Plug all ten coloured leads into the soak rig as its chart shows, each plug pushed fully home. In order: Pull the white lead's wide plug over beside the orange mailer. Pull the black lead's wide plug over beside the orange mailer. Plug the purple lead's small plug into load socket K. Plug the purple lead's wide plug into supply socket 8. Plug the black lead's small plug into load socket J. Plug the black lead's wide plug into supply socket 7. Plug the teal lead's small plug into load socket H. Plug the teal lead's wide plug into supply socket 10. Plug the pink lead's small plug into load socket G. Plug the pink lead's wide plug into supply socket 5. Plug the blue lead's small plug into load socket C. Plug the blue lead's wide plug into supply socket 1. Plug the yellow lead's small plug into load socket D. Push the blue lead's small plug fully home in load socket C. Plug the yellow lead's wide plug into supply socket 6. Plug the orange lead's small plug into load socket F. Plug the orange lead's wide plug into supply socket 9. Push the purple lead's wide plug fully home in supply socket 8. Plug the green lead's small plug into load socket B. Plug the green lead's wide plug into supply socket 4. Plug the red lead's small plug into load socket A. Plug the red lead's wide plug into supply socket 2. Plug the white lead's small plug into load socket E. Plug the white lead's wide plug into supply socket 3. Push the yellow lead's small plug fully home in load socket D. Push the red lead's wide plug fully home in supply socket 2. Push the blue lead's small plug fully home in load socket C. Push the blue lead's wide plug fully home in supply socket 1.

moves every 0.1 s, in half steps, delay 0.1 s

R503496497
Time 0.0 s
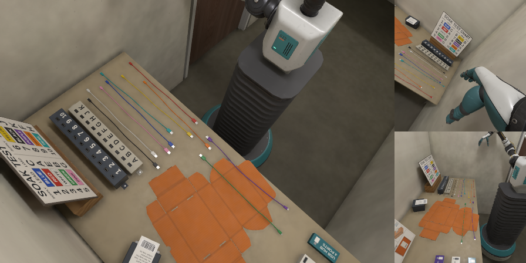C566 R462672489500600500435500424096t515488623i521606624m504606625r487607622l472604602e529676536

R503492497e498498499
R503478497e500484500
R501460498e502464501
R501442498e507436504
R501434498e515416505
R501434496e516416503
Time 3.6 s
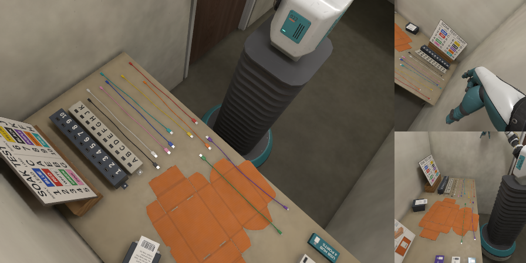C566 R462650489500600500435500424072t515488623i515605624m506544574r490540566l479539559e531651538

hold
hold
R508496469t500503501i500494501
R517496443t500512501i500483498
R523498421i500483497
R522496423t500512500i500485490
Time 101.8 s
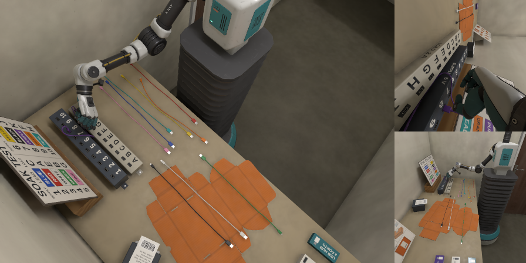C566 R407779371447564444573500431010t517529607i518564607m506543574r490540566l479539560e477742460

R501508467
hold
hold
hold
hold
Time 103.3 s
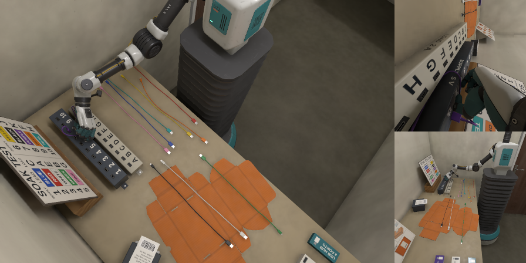C566 R404788366447564444573500431010t517529607i518565607m506543574r490540566l479539560e474736452

R468496528
R468496528
R472496525
R482496519
R494496509
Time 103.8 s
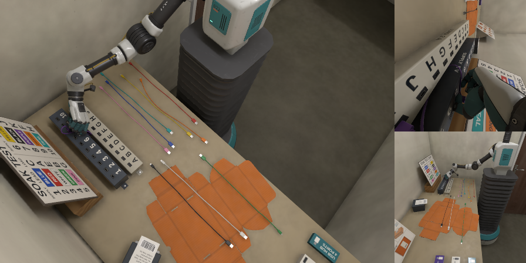C566 R396788372447564445572500431010t517529607i518565607m506543574r490540566l479539560e467732454

R504490503
R508480502
R515466505
R524456511
R543448521
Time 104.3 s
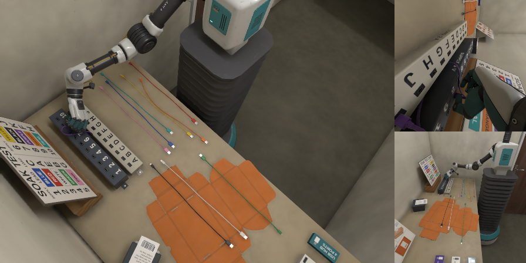C566 R397784373447564445573500431010t517529607i518565607m506543574r490540566l479539560e468733456

R561444529
R584450538
R592462540
R570478529
R534490511
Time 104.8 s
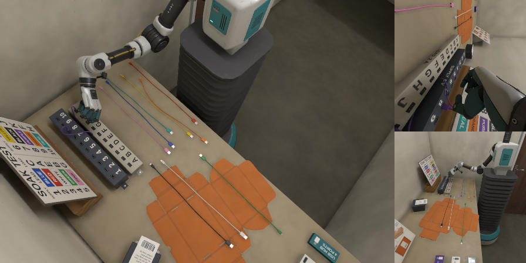C566 R412774381447564445572501431010t517529607i518565607m506543574r490540566l479539560e480746469

hold
hold
hold
R502496500
hold
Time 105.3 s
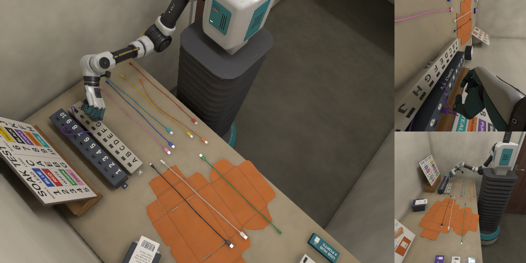C566 R414774381447564445572500431010t517529607i518565607m506543574r490540566l479539560e483748471

B500502501
B500510505
B500521510
R508496493500500500500 B500533516
B499544521
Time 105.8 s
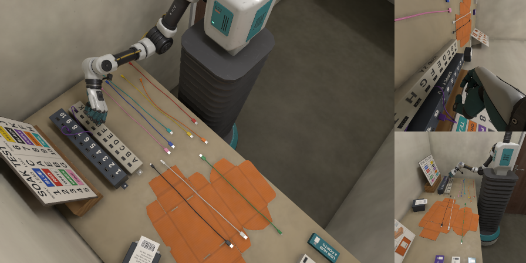C566 R419774376448564443574500433010t517529607i518565607m506543574r490540566l479539560e486748467

B499553525
B499559529
B499564531
B498567532
B498567532
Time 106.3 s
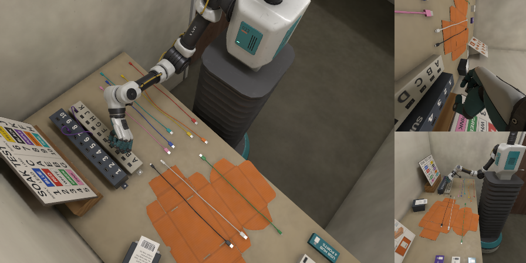C566 R450774343454564439580500440010t517529607i518565607m506543574r490540566l479539560e505748443

B498566532
B499563531
B499557528
B499548523
B499539519
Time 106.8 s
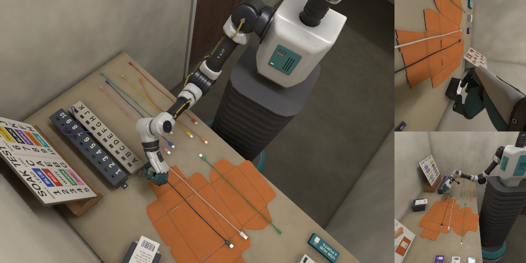C566 R487774312461564434586500449010t517529607i518565607m506543574r490540566l479539560e531748417

B500527514
B500517509
hold
hold
hold
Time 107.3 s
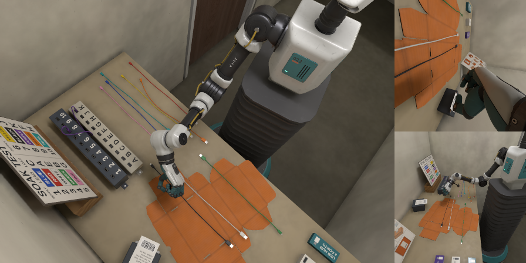C566 R499774303463564433588500452010t517529607i518565607m506543574r490540566l479539560e542748407

hold
hold
hold
R499506511508510493500t500502500
R491516522515522483500t500504498i500497499m500500499r500500499l500500499
